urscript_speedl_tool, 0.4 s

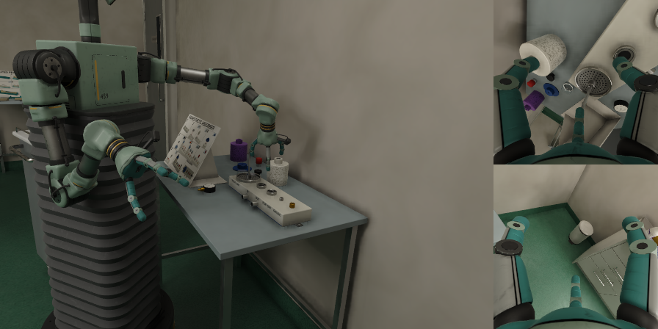R -192 309 767, 77 46 -43, -47 -5 -88, 142, tips 0 -82 147, 71 41 147, -71 41 147. L 107 384 1377, 8 92 39, 0 40 -92, 122, tips 0 69 147, 59 -34 147, -65 -28 146. Base. Camera 547, 1 29 96, 100 -5 0

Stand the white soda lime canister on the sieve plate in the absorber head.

speedl(in_tool([0.001, -0.004, 0.000, 0.00, 0.00, 0.00]), a=5) # right
rq_move(0) # right
set_thumb([0.000, 0.000, 0.000]) # right
set_index([0.000, 0.000, 0.000]) # right
set_middle([0.000, 0.000, 0.000]) # right
speedl(in_tool([0.078, -0.113, 0.013, -0.23, 0.20, -0.04]), a=5) # left
rq_move(36) # left
set_thumb([0.000, 0.000, 0.000]) # left
set_index([0.000, 0.000, 0.000]) # left
set_middle([0.001, -0.002, -0.002]) # left
set_base([0.000, 0.000, 0.002])
